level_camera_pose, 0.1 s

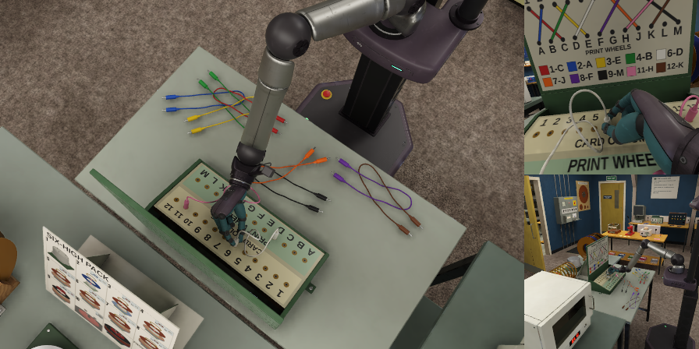R -79 1265 251, 18 54 -82, -78 -43 -46, 0, tips 20 36 124, 18 58 126, 7 45 62, -11 43 56, -22 42 51. Base. Camera 2192, -1 95 32, 100 1 0
R480816313518554418422457454000t500500500i500500500m500500500r500500500l500500500 B500500500

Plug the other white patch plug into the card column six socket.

R481815313521557420420463453000t497520492i502476490m500499501r500499500l501500500
